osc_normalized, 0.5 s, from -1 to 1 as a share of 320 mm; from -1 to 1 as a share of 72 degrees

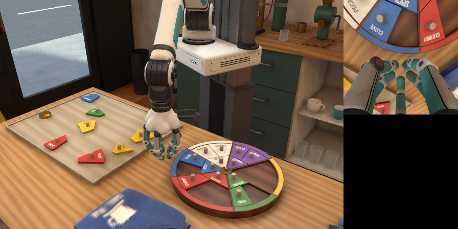R 467 458 84, 0 0 -100, 99 15 0, 23, tips 0 -20 147, 18 -6 147, 11 15 147, -11 16 147, -19 -6 147. Base. Camera 803 1179 637, -40 -79 -47, -88 47 -3

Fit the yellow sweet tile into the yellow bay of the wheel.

[0.171, -0.349, -0.011, -0.001, 0.000, 0.092, 0.69, 0.000, 0.000, 0.000, 0.000, 0.000, 0.000, 0.000, 0.000, 0.000, 0.000, 0.000, 0.000, 0.000, 0.000, 0.000, 0.000, 0.000, 0.000]
